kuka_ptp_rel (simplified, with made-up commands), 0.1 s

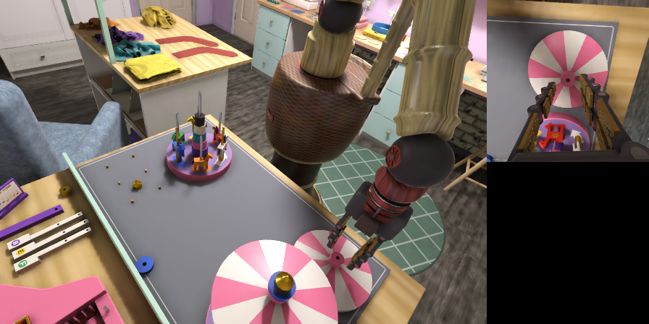R joints -69 32 31 76 -2 40 40, 284 604 108, 0 0 -100, -50 86 0, 44. Torso joints 250. Camera 638 780 618, -29 -66 -70, -95 29 12

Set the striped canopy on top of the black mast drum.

PTP_REL {A1 -0.01, A2 0.72, A3 0.27, A4 -0.29, A5 -0.03, A6 -0.69, A7 0.05}
